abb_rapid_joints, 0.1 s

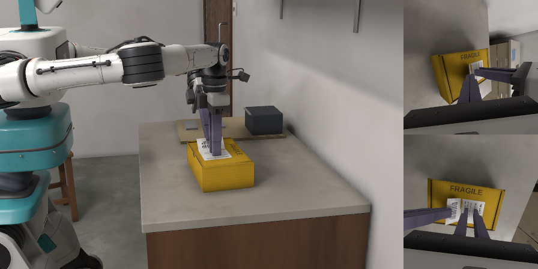R joints 98 20 -99 76 -81 86 51, 532 -91 923, 0 0 -100, 8 -100 0, 16. L joints 79 32 -81 86 -72 55 49, 527 -25 939, 5 -71 -70, 5 -70 71, 0. Torso joints 337. Base. Camera 342 -1226 1337, 13 94 -31, 99 -14 -2
T_ROB_R: MoveAbsJ [98.0,19.5,-98.9,75.8,-81.1,86.0,51.0], vmax, fine, tool0;
T_ROB_R: g_MoveTo 16.0;
T_ROB_L: MoveAbsJ [79.1,31.8,-81.4,86.2,-71.9,55.0,49.4], vmax, fine, tool0;
T_ROB_L: g_MoveTo 0.2;
Set_torso [337.4];
Set_base [0.0,0.0,0.0];

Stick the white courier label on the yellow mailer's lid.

T_ROB_R: MoveAbsJ [97.5,19.5,-99.1,75.7,-81.4,85.5,50.9], vmax, fine, tool0;
T_ROB_L: MoveAbsJ [79.1,31.6,-81.4,85.9,-71.8,55.1,49.2], vmax, fine, tool0;
T_ROB_L: g_MoveTo 14.2;
Set_base [0.2,0.0,0.0];
